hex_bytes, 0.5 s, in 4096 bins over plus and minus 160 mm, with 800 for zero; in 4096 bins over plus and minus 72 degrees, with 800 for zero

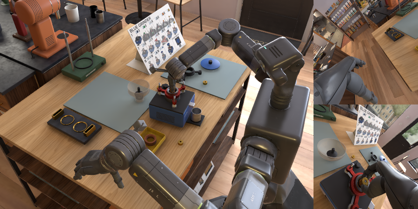R 54 964 1164, -1 100 0, 7 0 100, 16, tips 13 32 123, 24 62 124, 6 64 124, -10 42 56, -22 42 51. L -171 734 496, 0 100 0, 90 0 -44, 96, tips 15 12 123, 21 -106 124, 4 -106 125, -13 -107 122, -28 -104 102. Base. Camera 1142, -2 68 73, 100 2 0

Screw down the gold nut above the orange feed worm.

8048058007F680AB5DFEC82A80D80480080080080780780C8068137F98008008008008027FF800800800000800800800800800800800800800800800800800800800800800800
